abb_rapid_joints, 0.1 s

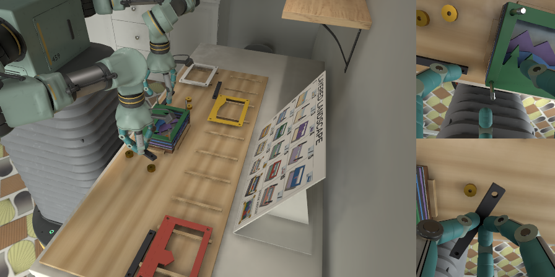R joints 103 46 -102 115 -115 101 -30, 447 -215 939, -1 -1 -100, -39 -92 1, 3, tips 0 -17 147, 5 3 146, -6 3 146. L joints 94 27 -91 120 -121 108 12, 396 72 932, 0 0 -100, 68 -73 0, 74, tips 0 52 147, 35 -20 147, -37 -21 147. Torso joints 325. Base. Camera 770 -735 1499, -19 73 -66, 96 28 3
T_ROB_R: MoveAbsJ [103.0,45.5,-102.2,114.8,-114.5,101.4,-30.3], vmax, fine, tool0;
T_ROB_R: g_MoveTo 3.2;
T_ROB_R: Set_thumb [0.0,-16.6,146.5];
T_ROB_R: Set_index [5.2,2.8,146.4];
T_ROB_R: Set_middle [-5.6,2.8,146.1];
T_ROB_L: MoveAbsJ [94.0,26.5,-90.6,120.4,-121.1,108.0,12.3], vmax, fine, tool0;
T_ROB_L: g_MoveTo 74.2;
T_ROB_L: Set_thumb [0.0,52.4,146.7];
T_ROB_L: Set_index [35.0,-19.9,146.8];
T_ROB_L: Set_middle [-36.8,-21.3,146.6];
Set_torso [324.8];
Set_base [0.0,0.0,0.0];

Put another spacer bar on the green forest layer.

T_ROB_R: MoveAbsJ [103.7,34.7,-100.0,113.4,-111.9,100.9,-36.8], vmax, fine, tool0;
T_ROB_R: g_MoveTo 7.3;
T_ROB_R: Set_thumb [0.0,-0.6,137.5];
T_ROB_R: Set_index [-15.8,-9.2,130.4];
T_ROB_R: Set_middle [14.4,-8.2,131.1];
T_ROB_L: MoveAbsJ [89.5,34.2,-89.9,126.9,-126.0,109.4,29.9], vmax, fine, tool0;
T_ROB_L: g_MoveTo 53.6;
T_ROB_L: Set_thumb [0.0,42.4,146.7];
T_ROB_L: Set_index [24.0,-13.9,146.8];
T_ROB_L: Set_middle [-26.8,-15.3,146.6];
